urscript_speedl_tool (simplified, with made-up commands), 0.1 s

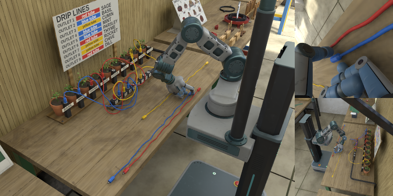R 213 912 1327, 59 75 29, -76 41 51, 17, tips 0 -41 158, -17 0 122, 0 -5 144, 23 0 94. Base. Camera 916, -1 58 82, 100 1 0

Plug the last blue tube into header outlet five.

speedl(in_tool([0.000, 0.000, 0.000, 0.00, 0.00, 0.00]), a=5)
rq_move(238)
set_thumb([0.000, 0.000, 0.000])
set_index([0.000, 0.000, 0.000])
set_middle([0.000, -0.041, -0.020])
set_ring([0.000, 0.000, 0.000])
set_base([0.000, 0.000, 0.00])
